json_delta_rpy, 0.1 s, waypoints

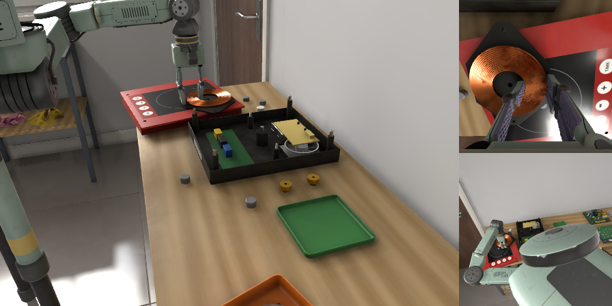R 660 7 57, 0 0 -100, -86 51 1, 40. Base. Camera 15 -794 441, 61 62 -50, 70 -72 -3

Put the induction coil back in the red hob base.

{"arm": {"position": {"x": -8.4, "y": -33.6, "z": 27.0}, "rotation": {"roll": 0.0, "pitch": -0.2, "yaw": -0.3}, "grip": 0.23}, "base": {"forward": 0.2, "left": -0.3, "turn_left": 0.0}}
